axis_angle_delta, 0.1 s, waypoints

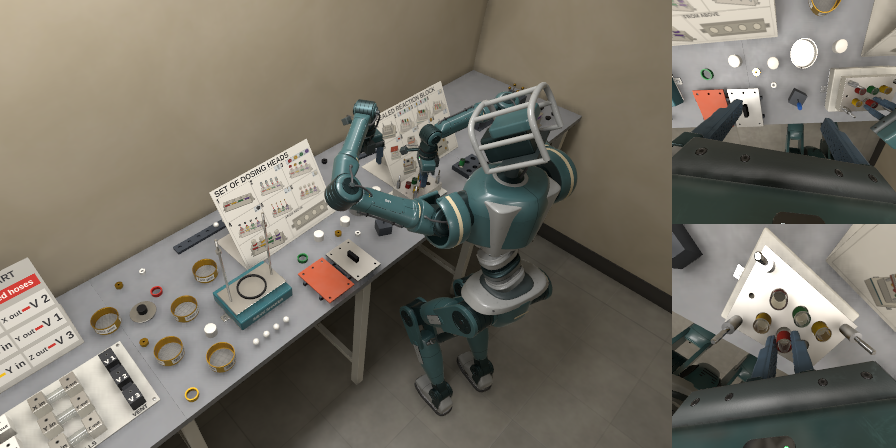R 376 26 934, 0 0 -100, 90 -43 0, 20. L 373 295 1110, 0 -1 -100, 0 -100 1, 110. Base. Camera -699 965 2094, 62 -33 -71, -47 -88 0

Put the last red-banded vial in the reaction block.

right position: 0.0 0.0 -0.5; rotation: -0.36 -0.85 0.39 0.1; gripper: 1.4
left position: 0.0 0.0 -0.1
base: 0.0 0.0 0.0
